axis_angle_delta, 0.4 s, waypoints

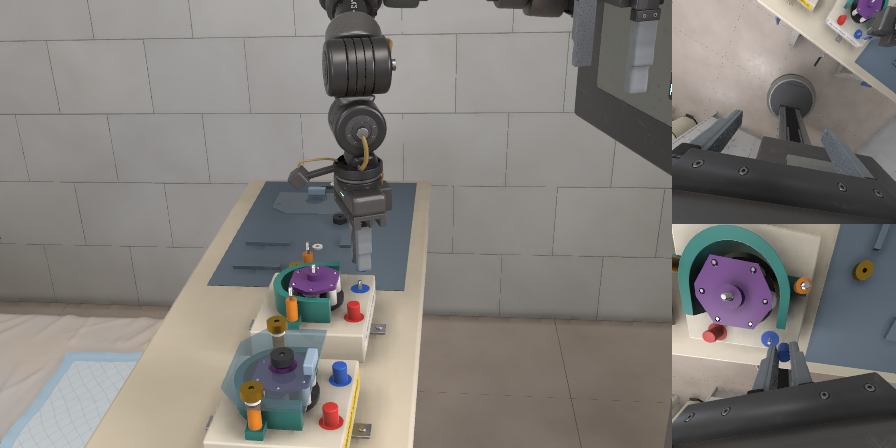R 487 -97 82, 0 0 -100, 8 -100 0, 16. L 256 143 403, 0 0 -100, 0 -100 0, 110. Base. Camera 684 932 623, -14 -90 -42, -98 18 -4

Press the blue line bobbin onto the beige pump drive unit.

right position: 0.8 2.1 0.0; rotation: 0.84 -0.54 0.05 0.3; gripper: 0.0
left position: 0.0 -0.1 0.0
base: 0.0 0.0 0.0
